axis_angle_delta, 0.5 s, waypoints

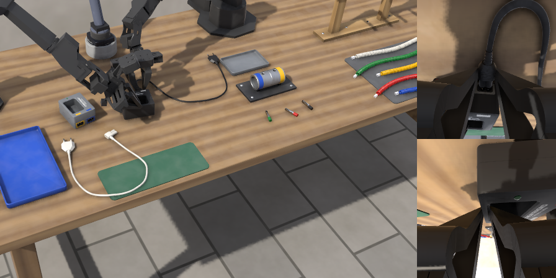R 351 -63 848, 20 68 -70, -96 29 1, 7. L 267 -10 823, 32 -8 -94, 23 97 0, 18. Camera 1464 -692 1910, -57 46 -68, 58 82 6

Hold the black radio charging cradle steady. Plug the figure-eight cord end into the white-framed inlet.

right position: 0.0 0.0 0.0; gripper: 0.0
left position: 0.4 0.0 0.1; rotation: 0.76 0.23 -0.60 1.1; gripper: 0.8
